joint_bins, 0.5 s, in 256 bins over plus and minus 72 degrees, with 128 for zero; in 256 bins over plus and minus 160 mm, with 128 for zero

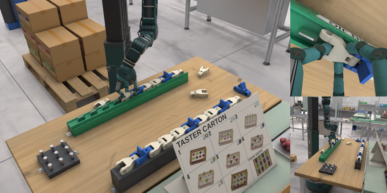R joints 94 8 98 -28 -75 -139, -1 -399 76, -3 -3 -100, 72 70 -4, 31, tips 0 -23 152, 21 12 153, -21 12 152. Torso joints 811. Base. Camera 262 -1548 921, -12 80 -59, 99 13 -4

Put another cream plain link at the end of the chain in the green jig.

128 128 128 128 128 128 86 128 122 128 134 131 128 119 133 129 128 128 128 128
